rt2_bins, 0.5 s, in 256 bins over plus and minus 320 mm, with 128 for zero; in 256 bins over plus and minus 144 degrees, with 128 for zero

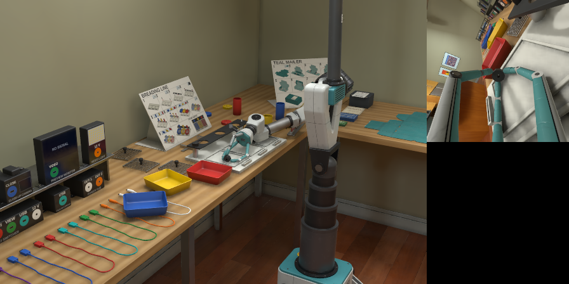R 406 118 891, -2 96 -27, 0 -27 -96, 30, tips 0 -21 199, 20 11 199, -19 11 199. Base. Camera -685 2014 1794, 49 -80 -35, -85 -53 0

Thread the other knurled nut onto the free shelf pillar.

0 128 128 132 119 128 128 177 128 125 128 131 129 128 123 130 128 128 128 128
